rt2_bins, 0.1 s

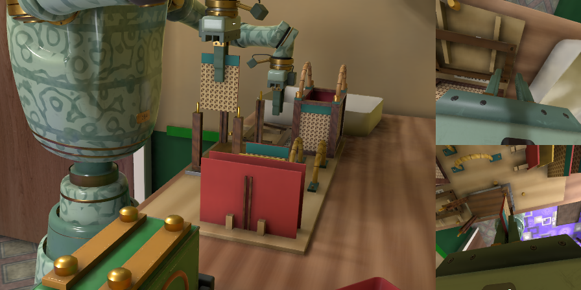R 371 -50 232, 1 0 -100, 6 -100 0, 3. L 383 372 70, -1 0 -100, -5 100 0, 30. Base. Camera 753 -988 406, -36 88 -31, 92 39 3

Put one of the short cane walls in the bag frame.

0 128 128 122 128 128 128 255 128 128 128 128 128 128 185 128 128 128
